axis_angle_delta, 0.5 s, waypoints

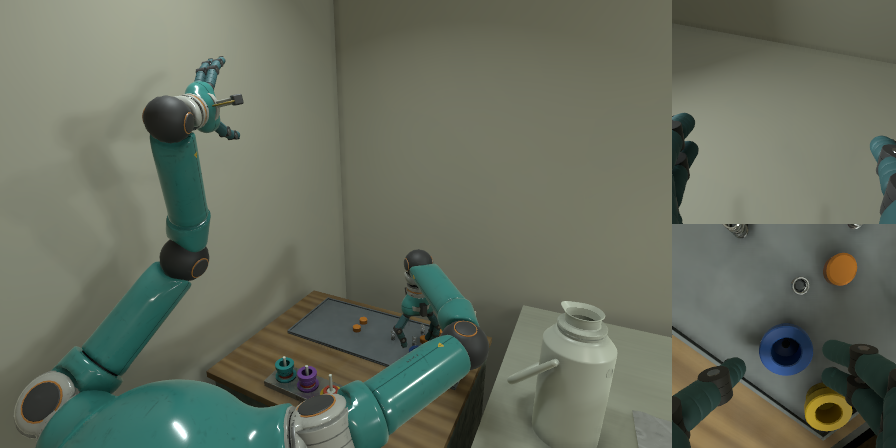R 613 -396 66, 0 0 -100, 37 -93 0, 57, tips 0 -38 146, 12 37 146, -12 36 147. L 461 9 731, 100 2 8, 8 -12 -99, 126, tips 0 75 145, 12 -74 147, -12 -74 147. Base. Camera -383 -354 756, 93 16 -33, 15 -99 -5

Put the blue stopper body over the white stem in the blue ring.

right position: -0.2 0.0 -1.8; gripper: 5.0; thumb: 0.0 0.5 0.0; index: 0.0 -0.5 0.0; middle: 0.0 -0.4 0.0
left position: 0.0 0.0 0.0
base: 0.0 0.0 0.0
